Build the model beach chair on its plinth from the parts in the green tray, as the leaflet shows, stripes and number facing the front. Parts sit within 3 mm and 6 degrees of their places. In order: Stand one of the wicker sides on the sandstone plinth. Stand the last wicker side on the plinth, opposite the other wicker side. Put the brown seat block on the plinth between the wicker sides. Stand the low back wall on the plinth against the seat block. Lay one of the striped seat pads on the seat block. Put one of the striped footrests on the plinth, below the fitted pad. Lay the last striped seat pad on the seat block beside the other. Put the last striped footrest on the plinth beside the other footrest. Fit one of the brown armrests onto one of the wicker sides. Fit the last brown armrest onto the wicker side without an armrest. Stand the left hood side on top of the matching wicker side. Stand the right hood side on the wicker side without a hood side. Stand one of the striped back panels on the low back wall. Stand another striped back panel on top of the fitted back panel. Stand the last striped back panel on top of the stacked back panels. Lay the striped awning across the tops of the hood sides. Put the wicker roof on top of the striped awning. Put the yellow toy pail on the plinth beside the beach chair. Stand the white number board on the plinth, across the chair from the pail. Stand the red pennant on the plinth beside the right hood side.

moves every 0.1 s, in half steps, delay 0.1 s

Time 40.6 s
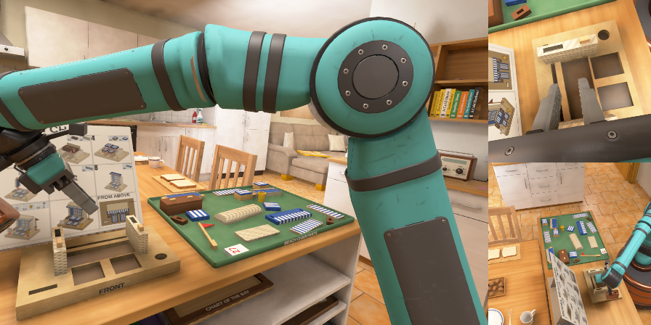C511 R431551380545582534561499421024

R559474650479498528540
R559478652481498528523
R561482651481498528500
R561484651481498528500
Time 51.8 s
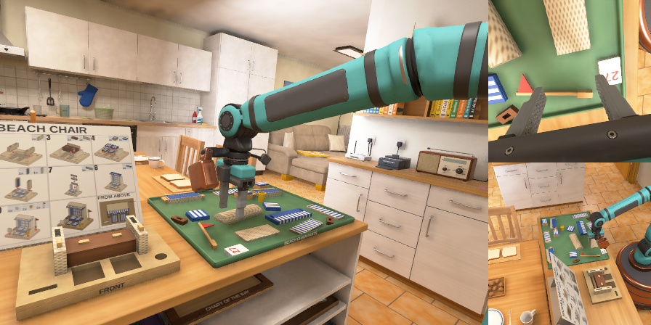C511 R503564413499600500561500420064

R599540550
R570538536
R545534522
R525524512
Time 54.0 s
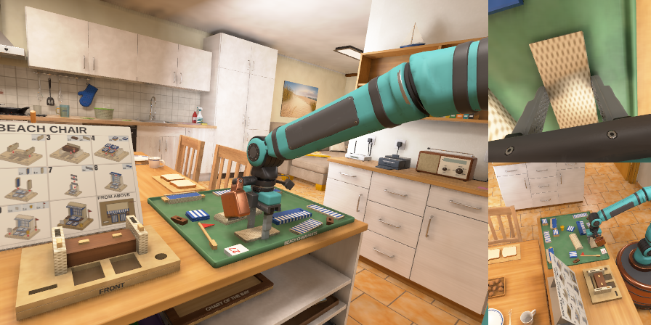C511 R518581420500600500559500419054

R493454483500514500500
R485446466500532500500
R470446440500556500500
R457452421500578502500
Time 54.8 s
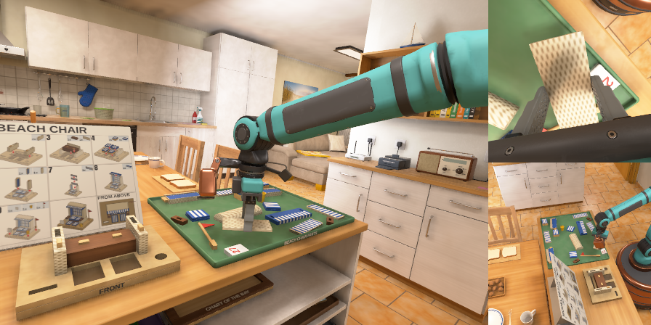C511 R506568401500600501492501400054

R421484403498614502500
R419486407498614502500
R416490410500614500500
R412492413500614500500
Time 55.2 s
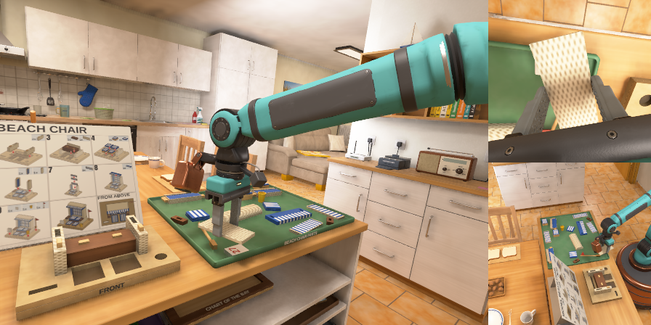C511 R493566386500600501434500425054

R411494415498616500500
R407496418498616502500
R404500422498616502500
R402502425500614502500
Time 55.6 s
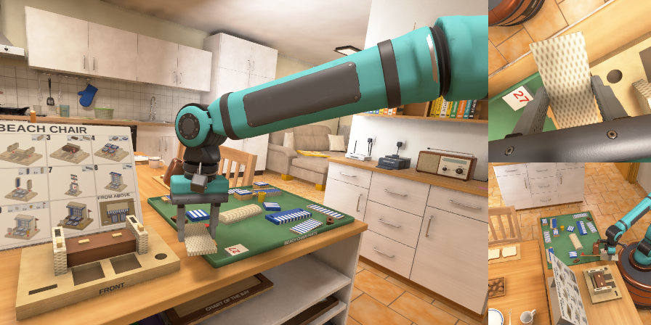C511 R478565373500600500402500480054

R399506429500614500500
R398508434500612500500
R399512440498608500500
R404516447498600502500
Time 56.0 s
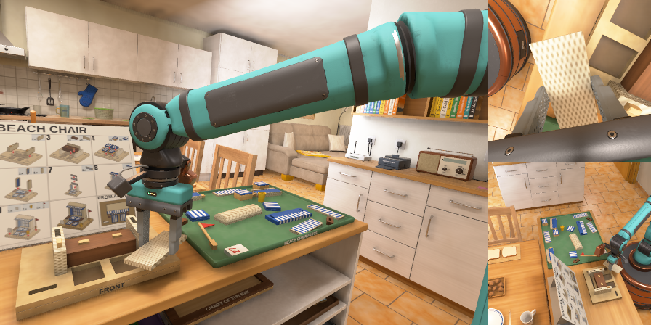C511 R461567362500600501409500542054

R417522457498586502500
R431526466500570502500
R453526476500548500500
R473526487500528500500
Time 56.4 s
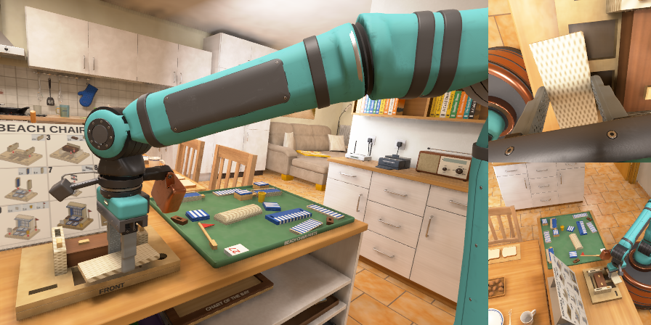C511 R449571356500600501435500576054

R489518494
hold
hold
hold
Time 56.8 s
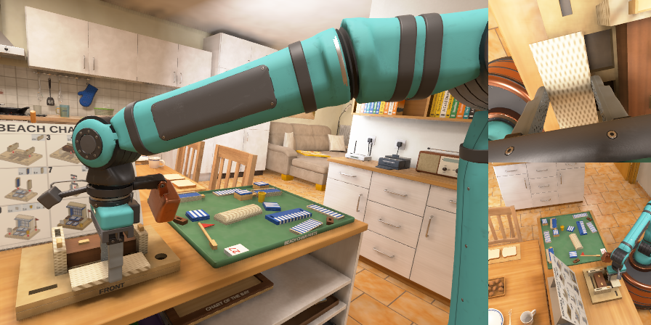C511 R447574355500600500439500579054

hold
R502506498
R500512498500502500500
R500512498
R502508498500500500510
hold
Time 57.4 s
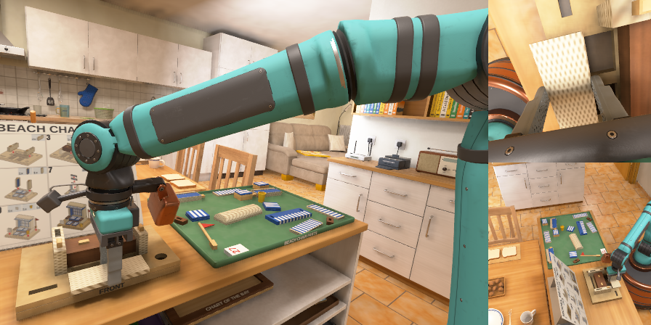C511 R447576355500600500439500580054

R502498498
hold
R502494500
R502482500
R502466500
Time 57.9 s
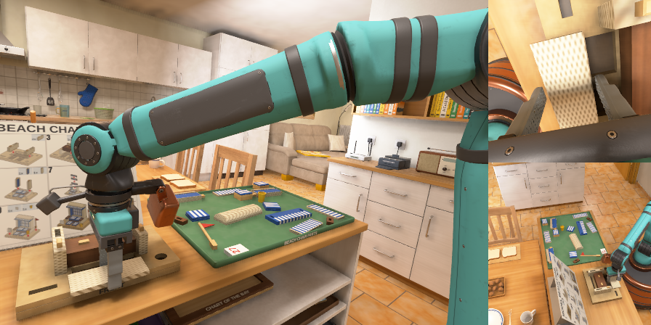C511 R447576355500600500439500579064

R502454498
R504452497502494502500
R504462497505478503500
R505476495509460506500
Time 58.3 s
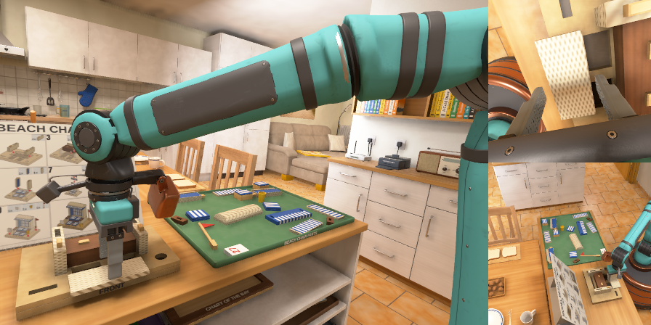C511 R447569355500600501438499578064

R507488495518436509500
R509492492524416510466
R511494492530402509500
R511498492534396506500
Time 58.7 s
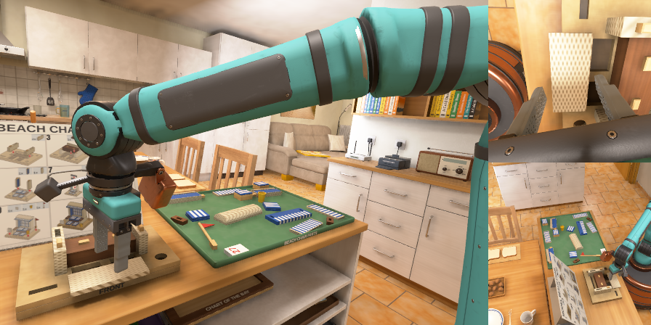C511 R448567355494599509414490551043

R511500492539392503500
R513500492542392498500
R510500490546392495500
R511502492549394491500
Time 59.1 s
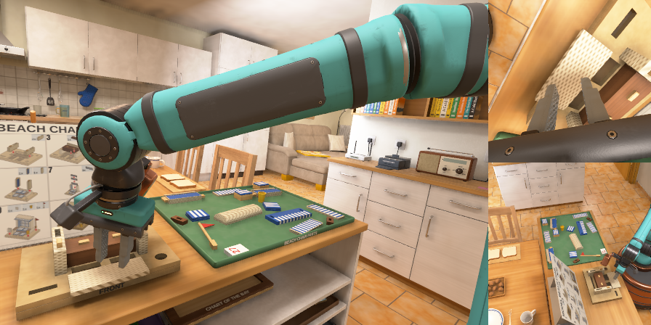C511 R449568353483596523402485490030

R511504492550396486500
R511502492554398484500
R513502492557402479500
R513502492558404475500
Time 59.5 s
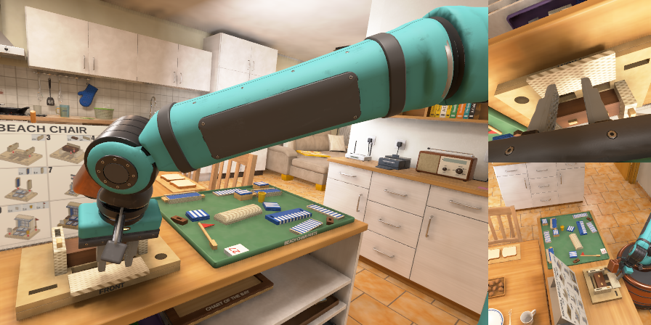C511 R451569352472589537424503435030

R510502490562406472500
R509504492565408467500
R511504492567412465500
R511504492568416463500
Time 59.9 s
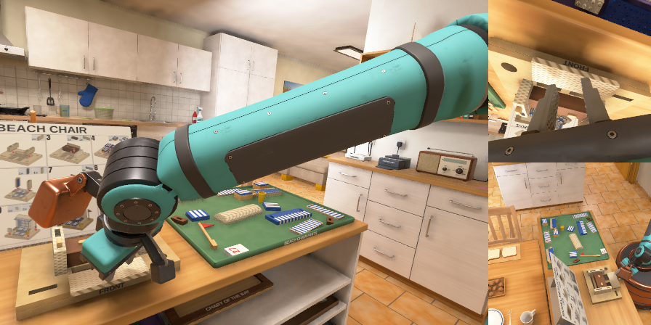C511 R452569351463579549469540414030

R509504492568424461500
R507506495566430461500
R506506497557442467500
R504506499547454471500
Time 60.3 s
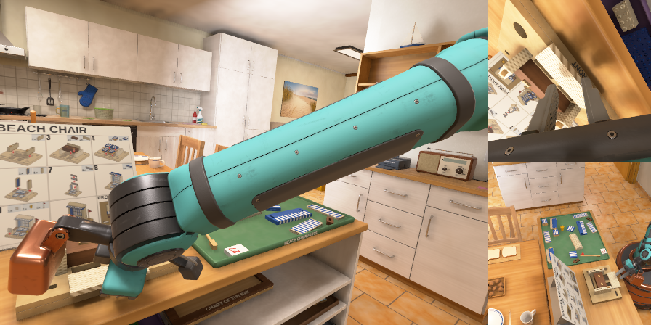C511 R453571350455567559516572432030

R500506502533470480500
R497506505522482488500
R497506505511492494500
hold
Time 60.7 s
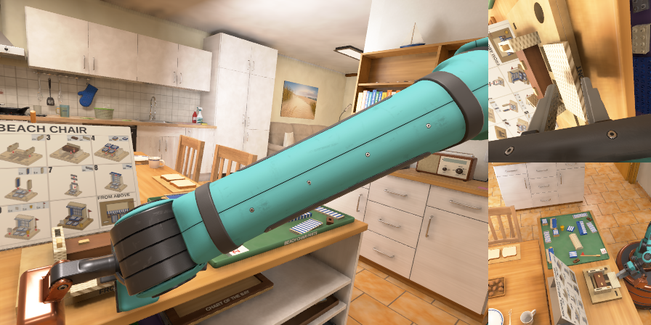C511 R453572351452560563536580451030

hold
hold
hold
R495506507
R489514516
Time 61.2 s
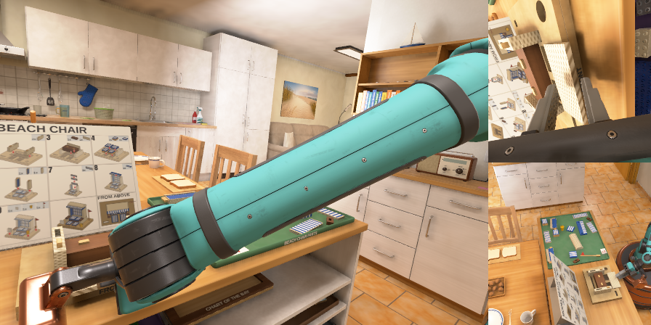C511 R453573351452560564536580452030

R486518521
R485516519
R490508514
R494498509
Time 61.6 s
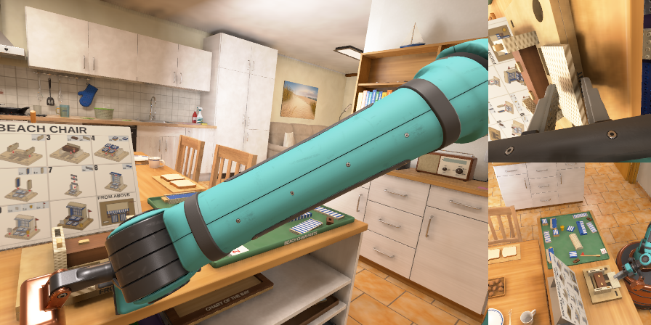C511 R450576354452560564536580452030

R495484507
R497472507
R495466507
R494466509
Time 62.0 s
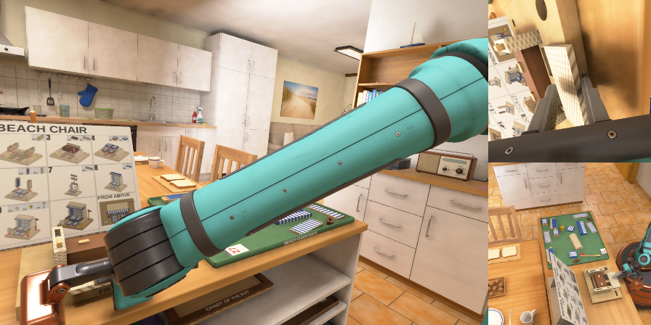C511 R449574356452560564537580452030

R493474507
R497482505500500500470
hold
hold
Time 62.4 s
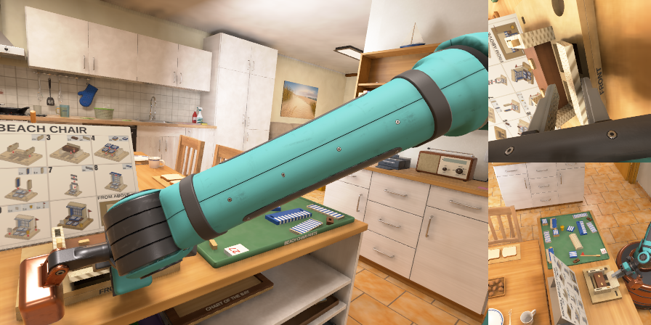C511 R448570357452560563537580452020

R502496500
R502494500
R502482500
R502462500
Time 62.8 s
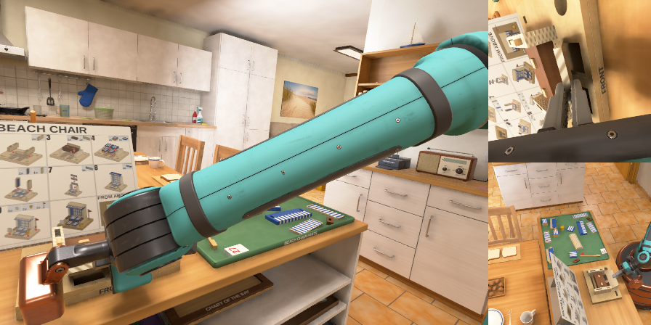C511 R448570357452560564537580452007

R502432500
R498406502498500498500
R489396518486500490500
R474402537472500479500
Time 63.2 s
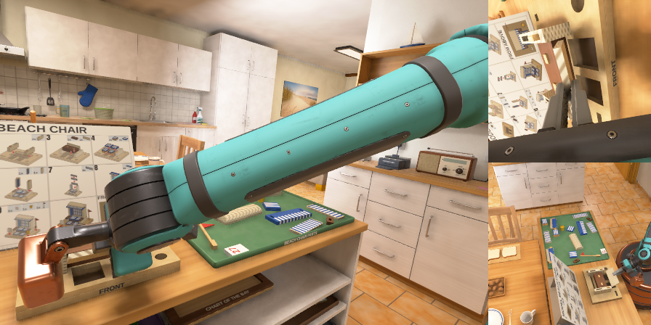C511 R448559358452561563537579452007

R458422559457500467500
R446444571446500459500
R440464579438500453500
R436482581432498450500
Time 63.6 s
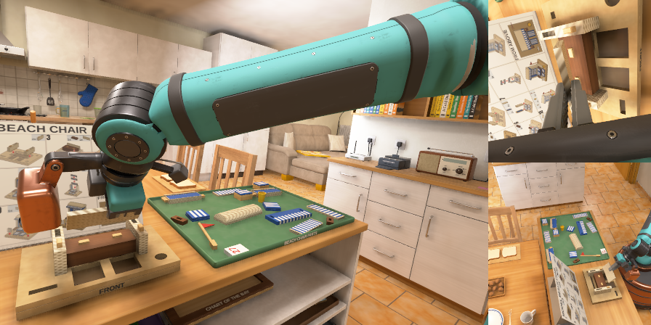C511 R441547367466582547549558435007

R436496581432498450500
R441512576436498453500
R451524564446500461500
R469530542464500472500
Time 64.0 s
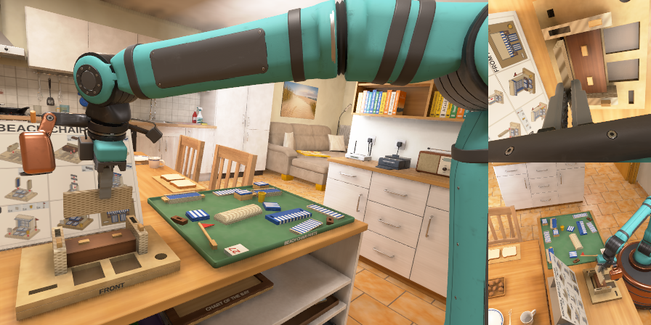C511 R431547380490599513560516422007

R486530521481500485500
R497520507493500493500
hold
R500504500
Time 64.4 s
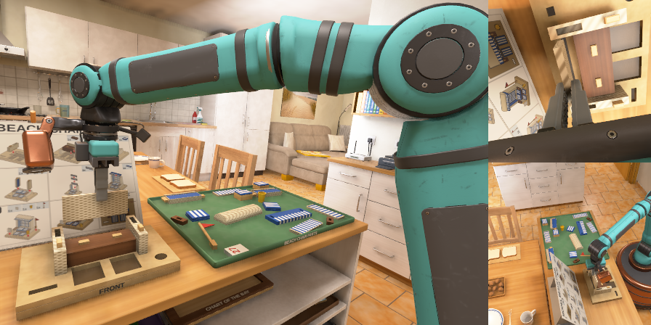C511 R428552384500600501561501421007

hold
hold
hold
hold
R502498500
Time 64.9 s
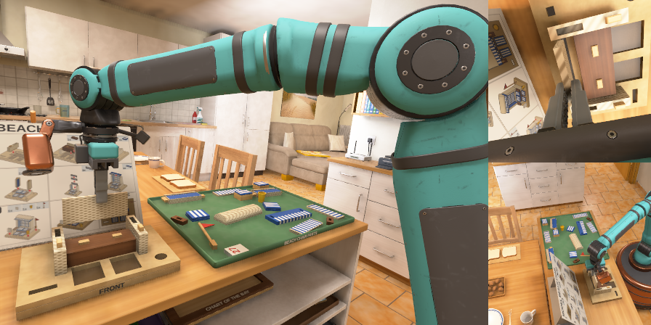C511 R427552385500600500561500421007

R502502500
R502508500
R504510499
R504512499
R504512497
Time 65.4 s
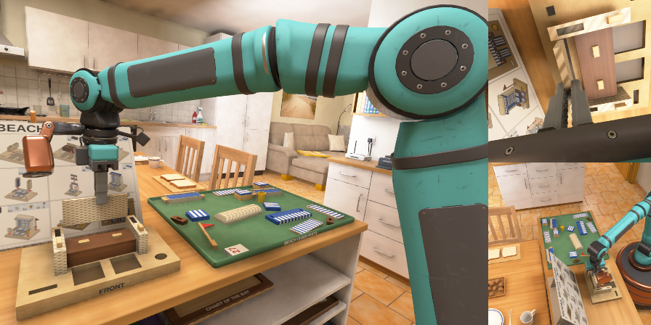C511 R427554385500600500561500421007

R502512498
R502512498
R502512500
R502512500
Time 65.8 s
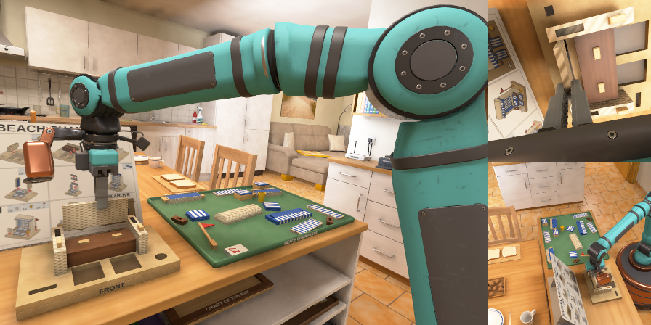C511 R427557385500600500561500421007

R502512500
R502512498
R504512497
R504512497
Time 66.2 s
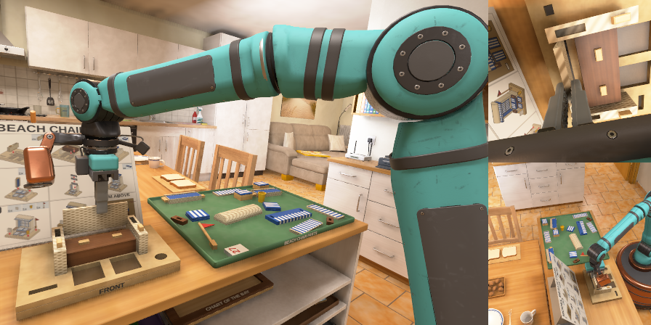C511 R427559385500600500561500421007

R502512500
R502512500
R502512500
R502510498
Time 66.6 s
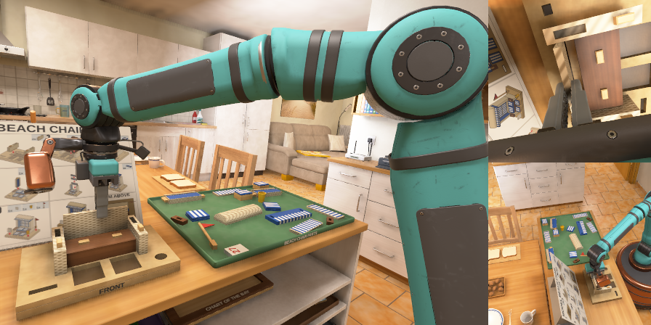C511 R427562385500600500561500421007

R502510498
R502512498
R502512500
R502512500
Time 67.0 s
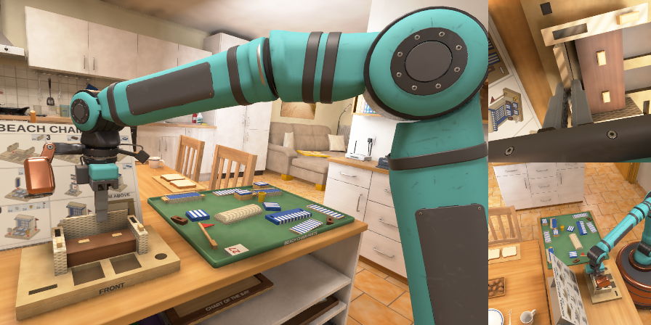C511 R427564385500600500561500421007

R502512500
R502512498
R502512498
R502512498
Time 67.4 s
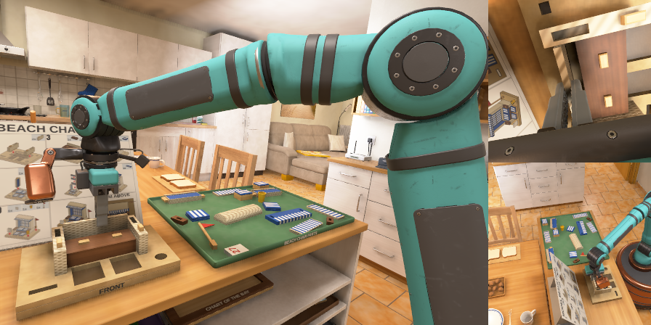C511 R427566385500600500561500421007

R504510499
hold
hold
hold
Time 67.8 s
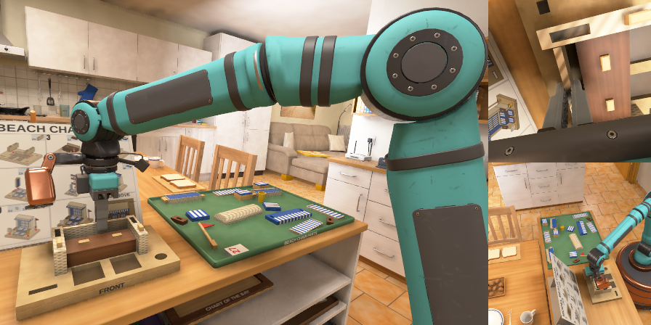C511 R427568385500600500561500421007

R502498498500500500510
R502498498500500500507
hold
hold
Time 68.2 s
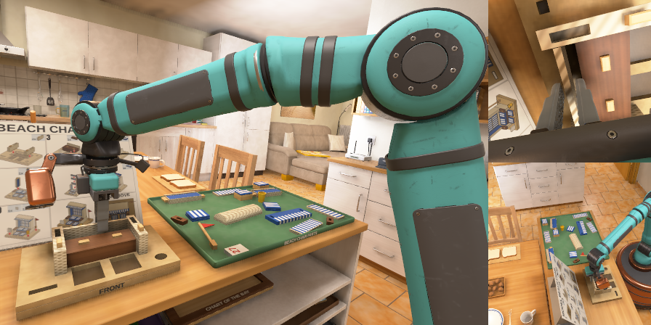C511 R427568385500600500561500421014

R502492500
R502480500
R504466501
R510450508
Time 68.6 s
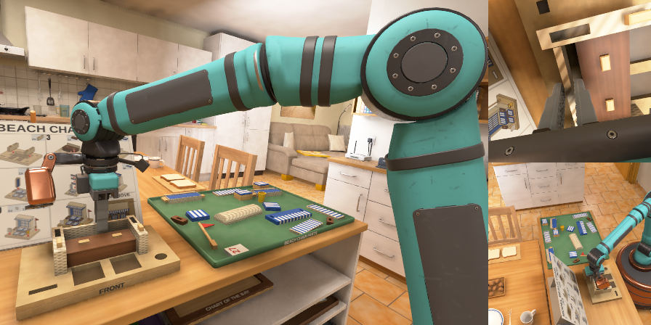C511 R427567385500600500561500421014

R520444521
R542448549500502500500
R565460577500504500500
R585476604
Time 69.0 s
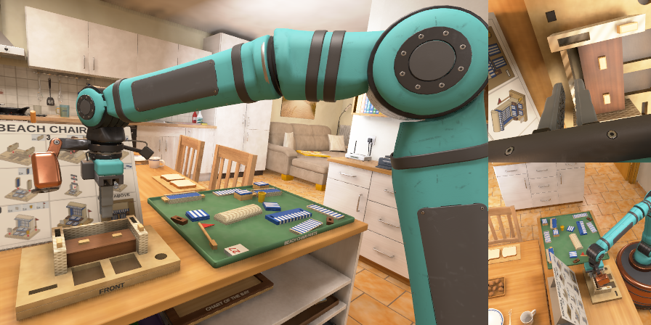C511 R431559389500600500561500420014

R598490620500504500540
R604500629500504500540
R608510632500506500540
R606518633502506500527
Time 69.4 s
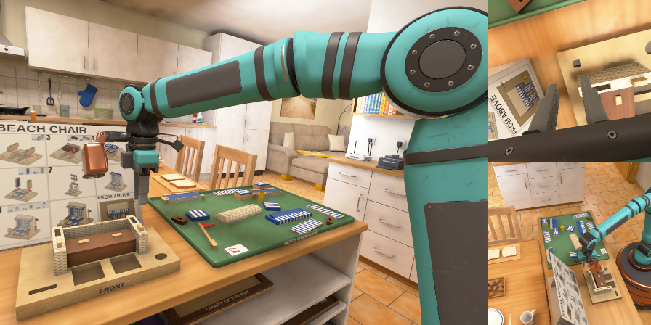C511 R446558409499600499559500419050

R606526631
R600534622502504498500
R592542611
R576546591502504498500
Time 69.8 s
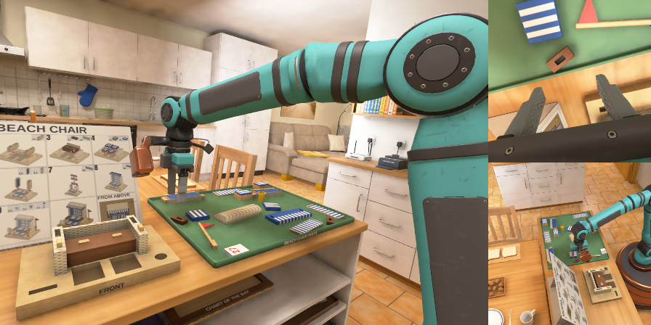C511 R462562429499600499557500418066

R558548570
R539542546502502500500
R523534524
hold
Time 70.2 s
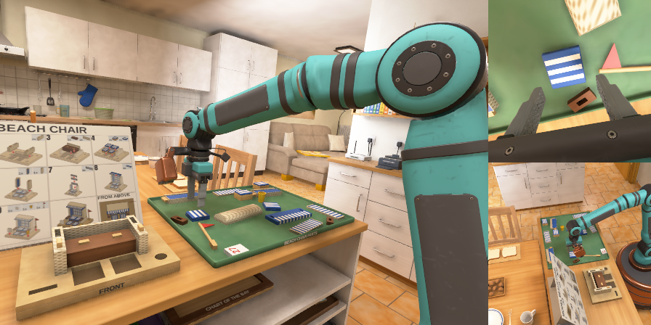C511 R471570440500600500555500417066

R505508503
hold
hold
hold
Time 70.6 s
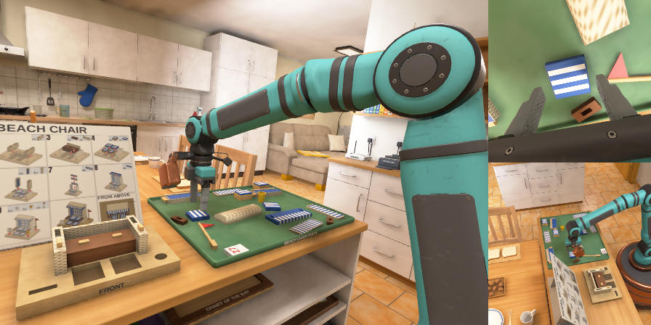C511 R472572442500600500555500417066

R502500498
R502508498
R502518498
R502532500
R502538500
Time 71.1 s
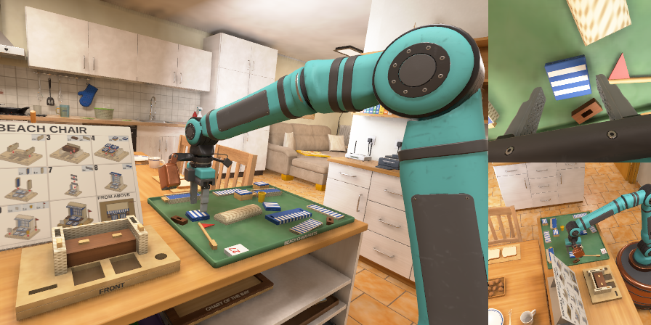C511 R472574441500600500555500417066

R502536500
R502526498
R502516498
R502506498500500500460
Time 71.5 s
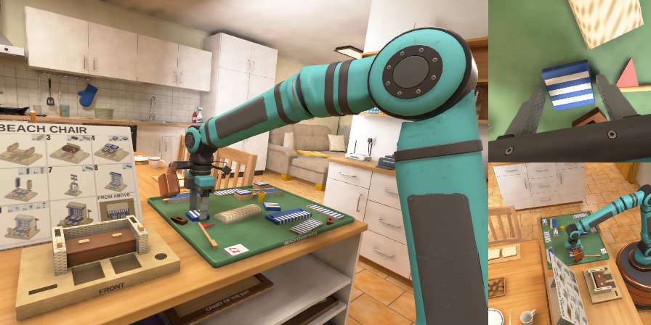C511 R472580441500600500555500417066

R502502500500500500460
R502498500500500500460
R502498500500500500490
R502496500500500500490
R502484500500500500490
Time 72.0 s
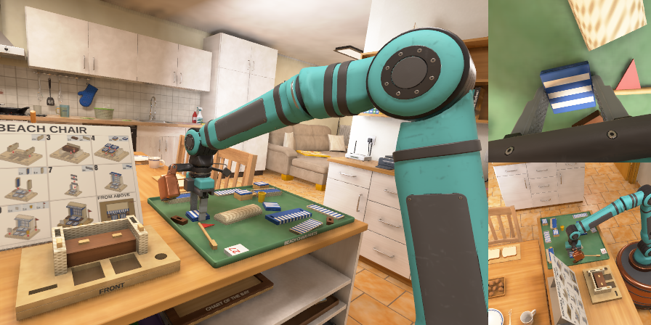C511 R472581441500600500555500417055

R501466496
R495440483
R485418466500498500500
R470404437
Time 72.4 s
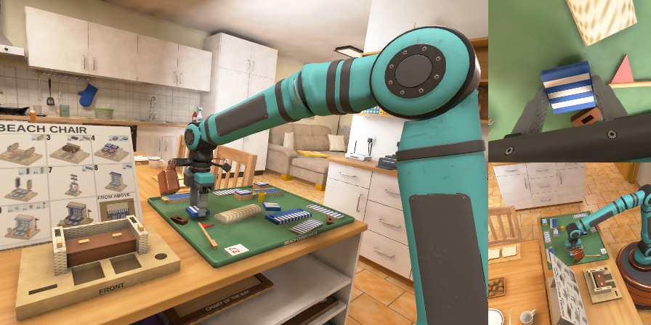C511 R471574440500600500555500417055

R454400409500496500500
R444406384
R435416372500496500500
R432426364
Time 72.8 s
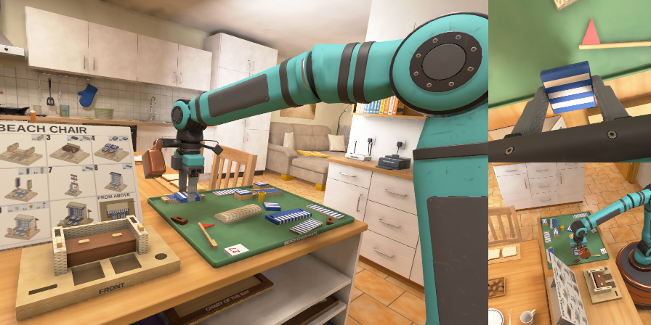C511 R462559424500600501557500418055

R429434359498496502500
R428444355498496502500
R428450355498494502500
R431464360
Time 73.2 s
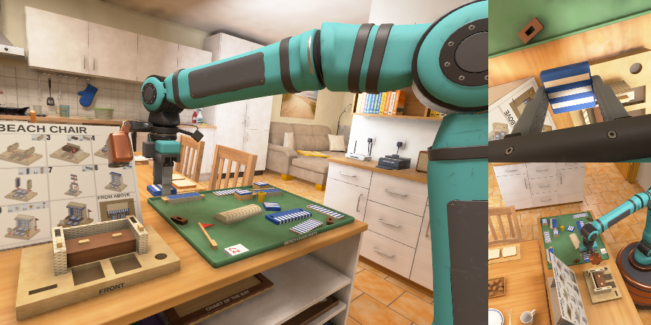C511 R451549401500600501559501419055

R435476370498496500500
R445494390498496500500
R457512414
R473540444
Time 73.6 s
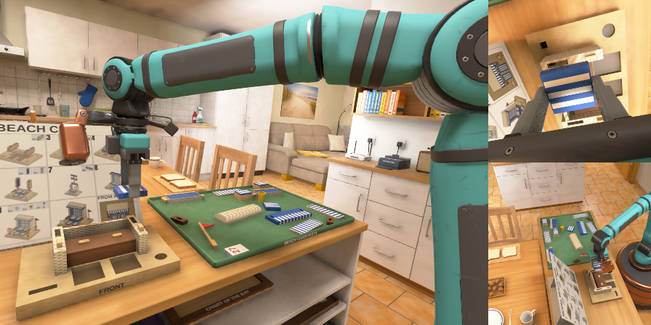C511 R441547382500600501561500421055

R486564470
R496578489
R501582496
R504566497
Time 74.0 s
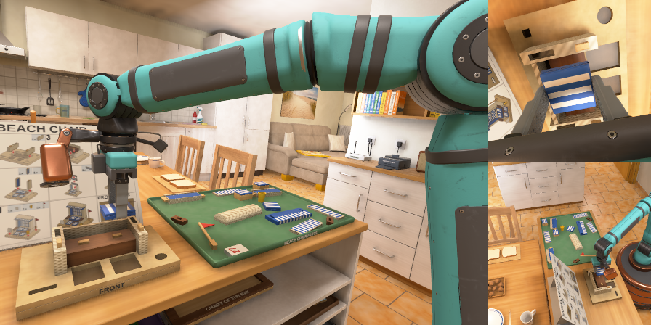C511 R439559379500600500561500421055

R502548498
R502526498
hold
hold
